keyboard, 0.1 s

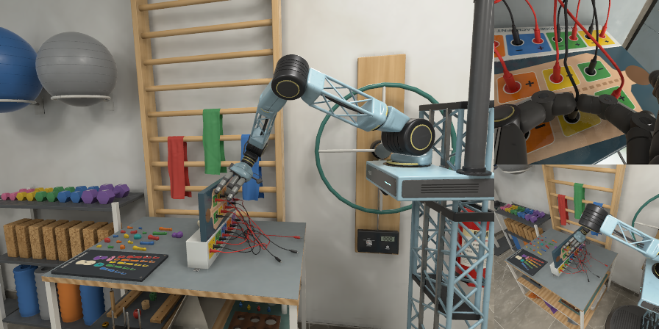R -102 349 1355, -52 79 -33, -7 -42 -90, 0, tips 0 -13 157, 30 98 175, 0 9 159, -30 100 174. Camera 1394, -1 15 99, 100 4 0

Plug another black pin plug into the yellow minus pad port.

> z11 thumb 0 -5 2 index 0 6 -5 middle 0 7 3 ring 0 2 -2
